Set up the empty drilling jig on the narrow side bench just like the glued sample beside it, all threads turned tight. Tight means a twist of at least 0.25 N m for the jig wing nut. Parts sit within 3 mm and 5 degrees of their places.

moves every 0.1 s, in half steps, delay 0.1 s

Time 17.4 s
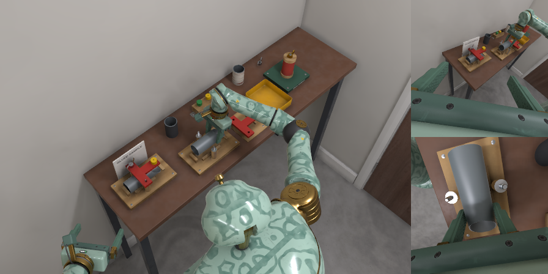C554 R506844498487598488432500574049e576798470 L427778374511545589599499489110e414815287

R498524496
R498522496
R499518498
R501514497
R501508497
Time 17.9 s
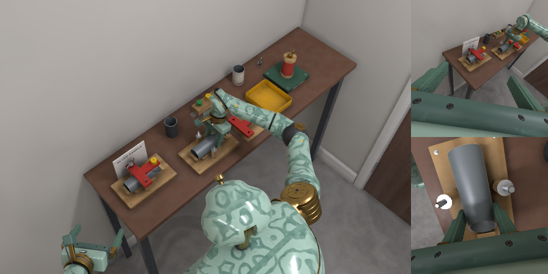C554 R505851498487598489432499574049e576801470 L427778374511545589599499489110e414814287

hold
hold
R499502498
R500502500499498503500
hold
R500502500500500500515
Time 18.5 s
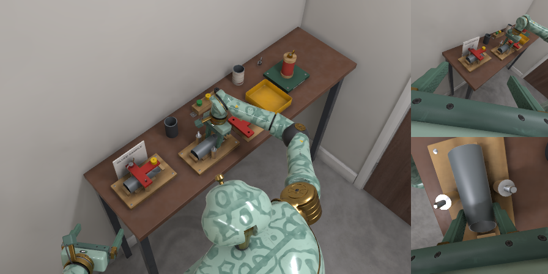C554 R505851498486598489432499573049e576802469 L427778373511545589599499489110e414814287

hold
hold
hold
R500494500
R500478500
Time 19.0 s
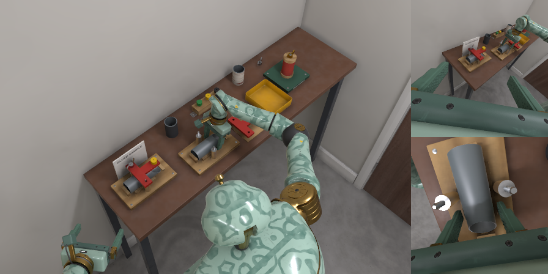C554 R505851498486598488432499573064e576802469 L427778374511545589599499489110e414815287

R500454500
R502424499
R502402499
R499394498
R499396498
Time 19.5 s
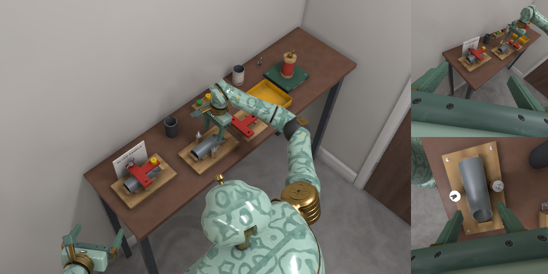C554 R505834498486598489432499573064e576795471 L427778374511545589599499489110e414814287

R502410499
R503422501e489464505
R502446499
R499464498
R500482500
